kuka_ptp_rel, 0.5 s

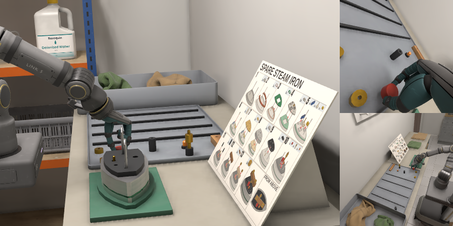R joints 107 40 83 128 -19 26 -46, 406 -119 48, 0 0 -100, 89 45 0, 12, tips 13 21 104, 15 55 105, 5 37 54. Torso joints 465. Base. Camera 355 -1471 467, 13 96 -24, 99 -15 -4

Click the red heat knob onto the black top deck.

PTP_REL {A1 10.32, A2 -1.75, A3 7.82, A4 -13.65, A5 3.86, A6 15.38, A7 0.90}
GRIP(0.0)
SET_middle({middle_x 0.0, middle_y 0.5, middle_z -1.0})
